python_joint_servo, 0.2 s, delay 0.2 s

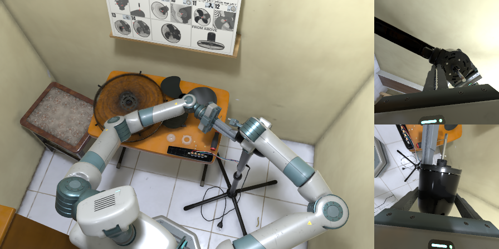R joints 97 42 -85 115 -102 96 -7, 626 -217 983, 34 -10 -94, 92 -19 35, 106. L joints 54 19 -59 75 -38 58 -139, 617 -120 932, -23 -97 4, 58 -10 81, 5. Torso joints 626. Base. Camera 29 -257 2259, 37 23 -90, 48 -88 -3
right.servo_j([1.695, 0.734, -1.491, 2.003, -1.785, 1.668, -0.120])
right.gripper.move(0.106)
left.servo_j([0.941, 0.329, -1.033, 1.316, -0.668, 1.011, -2.423])
left.gripper.move(0.005)
torso.move(0.626)
base.move(0.000, 0.000, 0.000)

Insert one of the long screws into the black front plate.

right.servo_j([1.696, 0.731, -1.489, 2.000, -1.783, 1.668, -0.118])
right.gripper.move(0.096)
left.servo_j([0.950, 0.339, -1.049, 1.314, -0.646, 1.010, -2.437])
base.move(0.000, 0.000, -0.001)
